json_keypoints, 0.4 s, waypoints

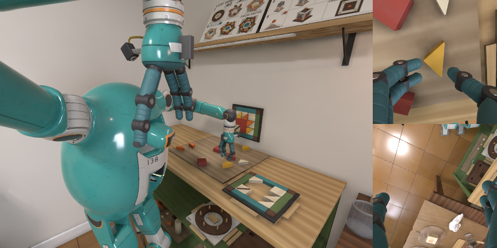R 327 -250 451, 0 0 -100, 0 100 0, 126, tips 0 -75 146, 12 74 147, -12 74 147. L 325 416 76, 0 -2 -100, 70 -71 1, 36, tips 0 27 146, 12 -26 146, -12 -26 147. Base. Camera 472 -506 534, -38 88 -28, 92 39 0
{"right": {"points": [326.8, -249.8, 570.9, 326.4, -322.6, 450.7, 326.8, -176.5, 451.0], "thumb": [0.0, -74.9, 145.6], "index": [11.5, 73.6, 146.7], "middle": [-11.5, 73.6, 146.7]}, "left": {"points": [325.9, 418.0, 196.4, 344.8, 395.9, 76.7, 306.0, 435.6, 76.1], "thumb": [0.0, 26.5, 145.7], "index": [11.5, -26.2, 146.4], "middle": [-11.5, -26.0, 146.7]}, "base": [0.0, 0.0, 0.000]}

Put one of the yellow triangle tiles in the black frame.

{"right": {"points": [326.9, -249.9, 571.1, 326.6, -322.8, 451.0, 327.0, -176.7, 451.2]}, "left": {"points": [321.3, 424.4, 194.4, 340.0, 402.4, 74.6, 301.4, 442.3, 74.2], "thumb": [0.0, 26.8, 145.8], "index": [11.5, -25.9, 146.8], "middle": [-11.5, -25.6, 146.9]}, "base": [0.0, -0.1, 0.000]}
